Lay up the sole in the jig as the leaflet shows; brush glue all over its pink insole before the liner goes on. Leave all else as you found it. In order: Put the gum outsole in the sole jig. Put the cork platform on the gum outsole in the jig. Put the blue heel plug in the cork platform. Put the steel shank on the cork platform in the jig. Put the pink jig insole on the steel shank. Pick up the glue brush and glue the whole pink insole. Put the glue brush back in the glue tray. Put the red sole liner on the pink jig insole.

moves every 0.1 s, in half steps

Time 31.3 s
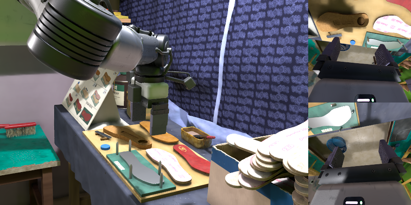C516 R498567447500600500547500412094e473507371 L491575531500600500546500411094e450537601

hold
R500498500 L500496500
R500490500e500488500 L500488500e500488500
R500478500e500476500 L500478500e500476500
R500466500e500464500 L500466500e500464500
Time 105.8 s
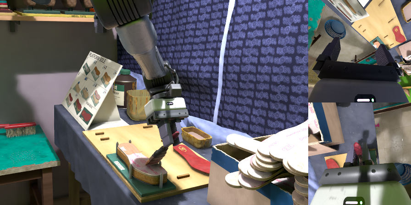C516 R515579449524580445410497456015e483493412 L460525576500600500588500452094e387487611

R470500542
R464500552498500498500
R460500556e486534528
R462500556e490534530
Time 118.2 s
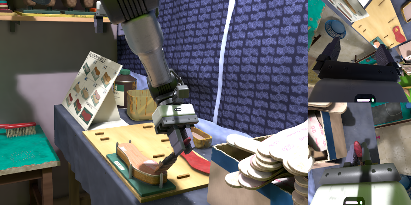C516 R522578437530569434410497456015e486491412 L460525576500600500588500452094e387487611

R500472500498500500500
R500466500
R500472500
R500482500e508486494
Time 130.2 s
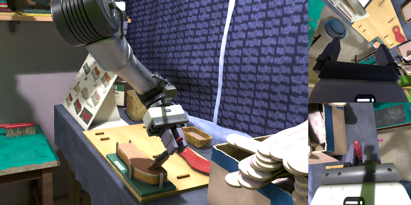C516 R518580442538563432412501452015e468502417 L460525576500600500588500452094e387487611

R516498474
R510492486
R504484494
R500474500
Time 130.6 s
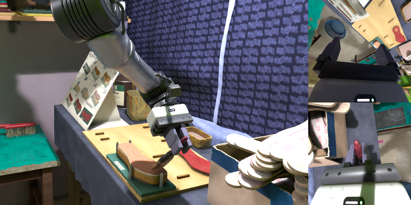C516 R520578439538562432412501453015e469500415 L460525576500600500588500452094e387487611

R500468500
R500472500
R500480500e506488492
hold
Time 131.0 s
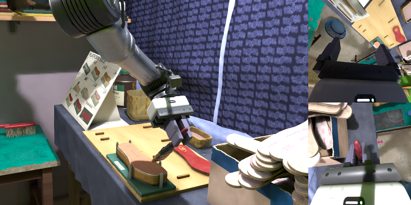C516 R520573439538562432412501453015e469498412 L460525576500600500588500452094e387487611

hold
hold
hold
R504502514502500502500
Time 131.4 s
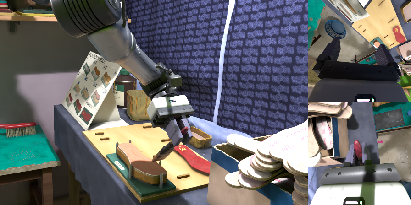C516 R520573439538562431412501453015e469497412 L460525576500600500588500452094e387487611

R512506530504500502500
R522512558508502504500
R529516580510502506500e528542548
R535518600512502508500e536548560
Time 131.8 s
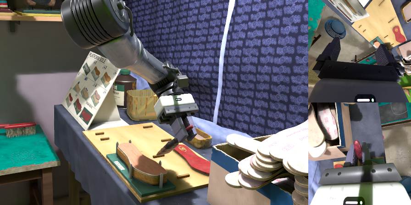C516 R524575449535566434412501453015e472503419 L460525576500600500588500452094e387487611

R537520606514502508500e538550568
R539520606514502508500e535550574
R537520606516502506500e533546576
R539520608516502506500e533540582
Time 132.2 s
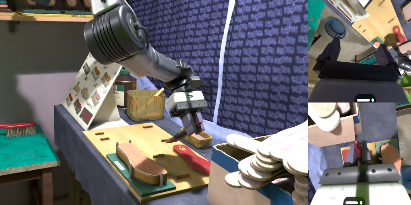C516 R533579474530575441411501455015e480513433 L460525576500600500588500452094e387487611

R539520606514502508500e533536586
R537522606514502508500e531532588
R537520606516502508500e531528590
R537520608516502506500e531522592
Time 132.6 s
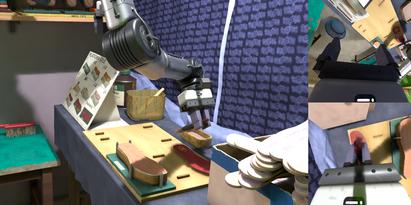C516 R540583493525581448410500457015e486520452 L460525576500600500588500452094e387487611

R539520608516502506500
R537520608516502508500
R537520606514502508500
R535528600514502506500
